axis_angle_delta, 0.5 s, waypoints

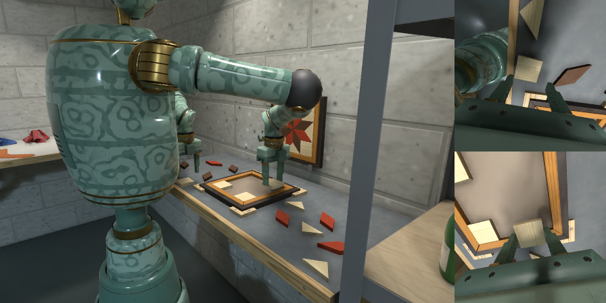R 431 -204 918, -1 0 -100, 100 -1 -1, 54. L 248 73 913, 0 -1 -100, 100 -7 0, 66. Base. Camera -226 -869 1275, 55 79 -26, 81 -58 -2

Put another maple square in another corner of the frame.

right position: 2.2 1.6 -0.8; rotation: 0.01 -0.80 0.60 0.8; gripper: 5.2
left position: -0.8 1.5 -1.1; rotation: 0.92 0.33 -0.24 0.2
base: 0.0 0.0 0.0
